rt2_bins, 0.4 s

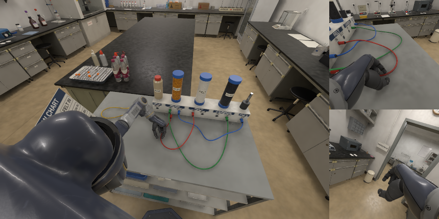R 198 -541 261, -11 -53 -84, -56 -66 50, 15, tips 15 26 124, 15 69 126, 7 43 74, -10 40 66, -22 39 59. L 404 339 14, -43 -34 -84, -62 78 0, 6, tips 15 -32 124, 15 -62 126, 7 -44 74, -10 -40 66, -21 -39 59. Base. Head 39 46. Camera 95 51 692, 54 44 -72, 63 -78 0

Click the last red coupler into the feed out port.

0 128 128 128 128 128 128 213 128 128 128 128 128 128 128 128 128 128 128 128 128 128 128 111 153 128 128 128 128 235 128 128 128 128 128 128 128 128 128 128 128 128 128 128 128 128 128 128 128 128
